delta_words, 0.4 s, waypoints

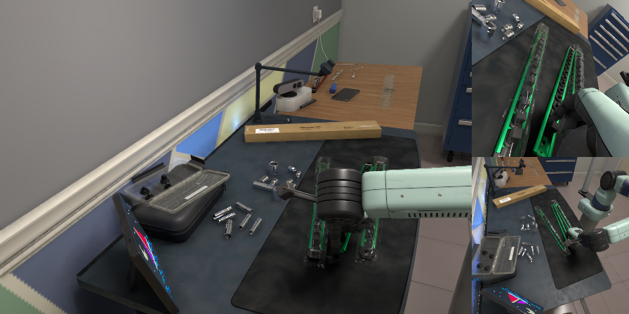R 188 538 622, 3 100 9, 44 -9 89, 29, tips 13 17 123, 15 78 125, 7 44 74, -9 40 65, -21 39 59. Camera 561, -3 47 88, 100 5 0

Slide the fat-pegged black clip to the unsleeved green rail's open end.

R right 2 down 14 away 2 tipaway 1 tipright 1 close 29t504527495i503473493m500500495r500500496l501500496
